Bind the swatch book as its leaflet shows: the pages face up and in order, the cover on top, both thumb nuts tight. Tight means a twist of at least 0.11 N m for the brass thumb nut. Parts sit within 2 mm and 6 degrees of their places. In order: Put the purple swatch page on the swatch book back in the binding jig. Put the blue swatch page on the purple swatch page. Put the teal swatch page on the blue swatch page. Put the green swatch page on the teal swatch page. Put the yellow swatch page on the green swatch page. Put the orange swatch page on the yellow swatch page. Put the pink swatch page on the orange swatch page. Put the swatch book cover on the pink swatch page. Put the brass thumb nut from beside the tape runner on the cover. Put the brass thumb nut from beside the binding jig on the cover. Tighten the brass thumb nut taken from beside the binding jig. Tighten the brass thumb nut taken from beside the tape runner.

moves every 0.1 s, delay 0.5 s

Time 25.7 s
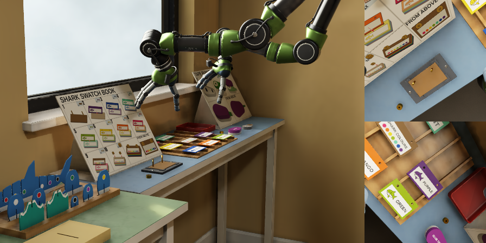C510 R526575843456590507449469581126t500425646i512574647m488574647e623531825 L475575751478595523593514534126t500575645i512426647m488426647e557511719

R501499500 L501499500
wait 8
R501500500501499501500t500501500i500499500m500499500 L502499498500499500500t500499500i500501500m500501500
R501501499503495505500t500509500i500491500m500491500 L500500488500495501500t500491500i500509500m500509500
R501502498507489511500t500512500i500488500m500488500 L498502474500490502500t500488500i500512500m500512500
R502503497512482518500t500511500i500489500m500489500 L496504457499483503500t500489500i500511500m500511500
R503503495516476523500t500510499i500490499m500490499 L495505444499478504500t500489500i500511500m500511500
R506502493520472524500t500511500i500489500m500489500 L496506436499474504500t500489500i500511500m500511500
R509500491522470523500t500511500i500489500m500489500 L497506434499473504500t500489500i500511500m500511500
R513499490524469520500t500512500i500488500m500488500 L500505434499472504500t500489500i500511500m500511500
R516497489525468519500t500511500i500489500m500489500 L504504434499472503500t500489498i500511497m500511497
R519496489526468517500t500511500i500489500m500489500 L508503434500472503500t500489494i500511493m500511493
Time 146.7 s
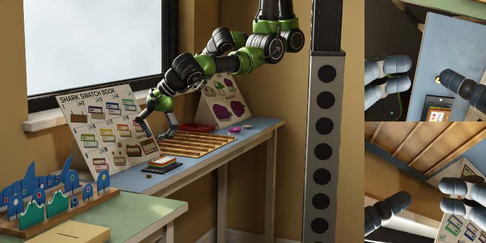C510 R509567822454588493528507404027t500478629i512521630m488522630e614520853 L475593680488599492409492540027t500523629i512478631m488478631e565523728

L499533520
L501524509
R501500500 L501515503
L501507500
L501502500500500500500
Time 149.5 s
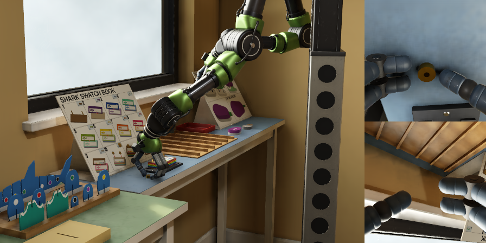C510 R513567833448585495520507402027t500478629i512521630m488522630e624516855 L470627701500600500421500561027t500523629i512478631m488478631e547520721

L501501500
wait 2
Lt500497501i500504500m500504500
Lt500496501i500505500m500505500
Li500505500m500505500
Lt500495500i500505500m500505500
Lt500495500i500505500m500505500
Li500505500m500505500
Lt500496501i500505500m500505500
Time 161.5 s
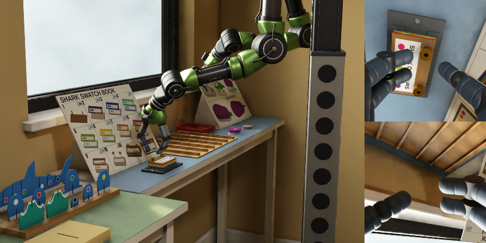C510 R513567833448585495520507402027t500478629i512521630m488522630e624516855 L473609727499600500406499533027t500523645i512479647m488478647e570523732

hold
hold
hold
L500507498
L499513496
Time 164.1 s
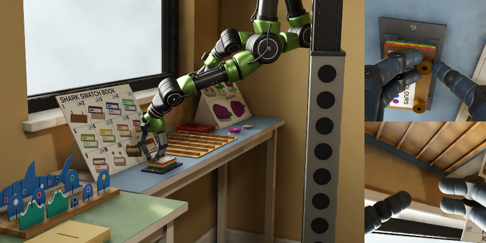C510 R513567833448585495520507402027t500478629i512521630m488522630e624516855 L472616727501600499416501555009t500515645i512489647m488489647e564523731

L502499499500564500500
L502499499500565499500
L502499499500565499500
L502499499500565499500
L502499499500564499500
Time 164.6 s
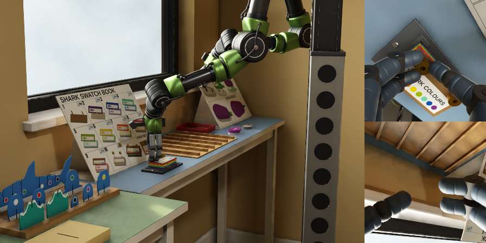C510 R513567833448585495520507402027t500478629i512521630m488522630e624516855 L472616727499600500489500599007t500512645i512489646m488488646e550521727

L502499499499564499500
L502499498499564500500
L501499498499565500500
L501499499499565500500
L500499499499564500500
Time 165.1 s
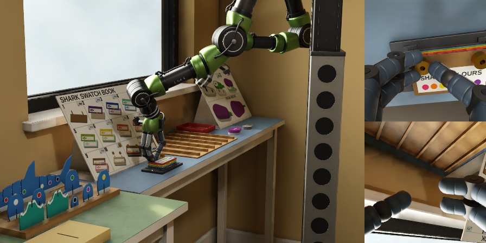C510 R513567833448585495520507402027t500478629i512521630m488522630e624516855 L473616727499600501578500563006t500512645i512488646m488488646e533516726

L500499499499564500500
L500499499499564500500
L500499499499565500500
L501500499499565500500
L501500499500564500500
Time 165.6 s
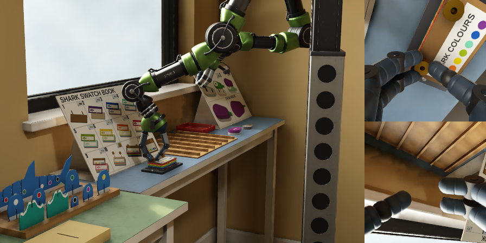C510 R513567833448585495520507402027t500478629i512521630m488522630e624516855 L473616726499600500595501469006t500512645i512488647m488488646e531515732

L501500500500564500500
L500499500500564501500
L500499500500561501500
L501500500500557501500
L501500500500552501500
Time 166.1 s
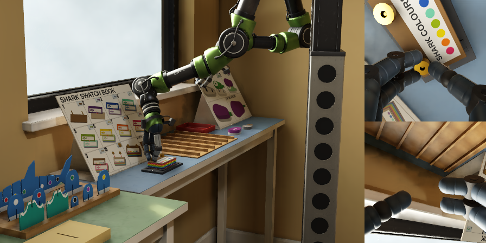C510 R513567833448585495520507402027t500478629i512521630m488522630e624516855 L472616726500600501526500403006t500512645i512488647m488488646e544520734

L501500500500547501500
L501500501501541501500
L501500501501534501500
L501500500501521501500
L501499500501510501500
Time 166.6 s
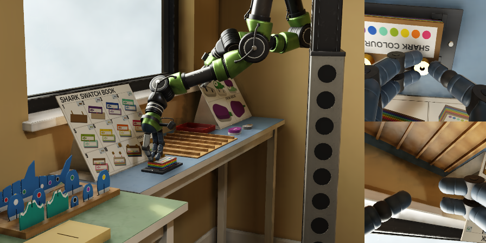C510 R513567833448585495520507402027t500478629i512521630m488522630e624516855 L472616726501600500438501421006t500512645i512488647m488488646e560523733

Lt500491496i500509496
hold
hold
Lt500493498i500507498m500506498
Lt500498499i500502499m500502499
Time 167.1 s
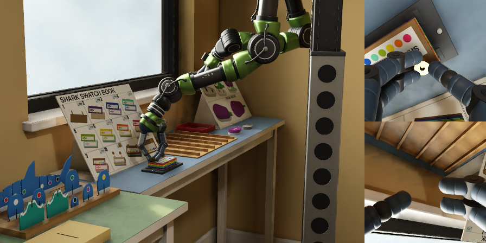C510 R513567833448585495520507402027t500478629i512521630m488522630e624516855 L472616726500600499410500456006t500512645i512488647m488488646e566523732

L501498500t500501500i500499500m500499500
L502498500500498500500t500502500i500498500m500498500
L502498500500489500500t500503500i500497500m500497500
L501498500500478500500t500504500i500496500m500496500
L501498499500468500500t500506500i500494500m500494500
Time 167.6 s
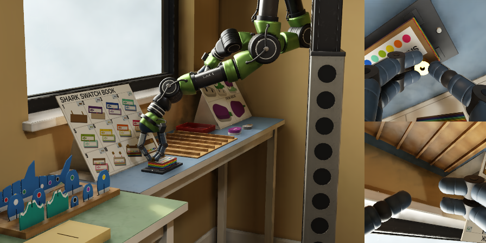C510 R513567833448585495520507402027t500478629i512521630m488522630e624516855 L472616726500600500410500457007t500512645i512488647m488488646e566523732

L501498499500460500500m500496500
L501498499500454500500
L500498500499448500500
L501498500499443500500
L501498500499439500500
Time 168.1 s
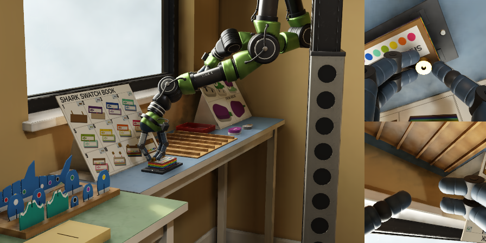C510 R513567833448585495520507402027t500478629i512521630m488522630e624516855 L472615726500600500422500438017t500517645i512484647m488483647e564523732

L502499500500437500500
L502499500500436499500
L502499500501436499500
L501498500501435499500
L502499501501435499500
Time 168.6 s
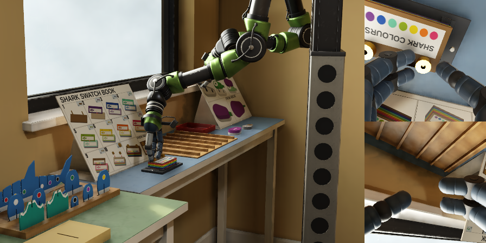C510 R513567833448585495520507402027t500478629i512521630m488522630e624516855 L472615726499600500491500400023t500521646i512481647m488481647e552522734

L502499501501435499500
L502499501501436499500
L501499501501436499500
L500499501501436499500
L501499501501435499500
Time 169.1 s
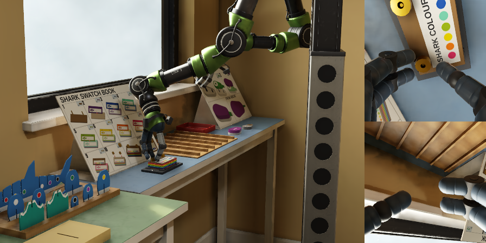C510 R513567833448585495520507402027t500478629i512521630m488522630e624516855 L473615726498600500579501438023t500521646i512481647m488481647e535517733

L500499501501435500500
L500499501501436500500
L501499501501436500500
L500499500501436501500
L500499500500436501500
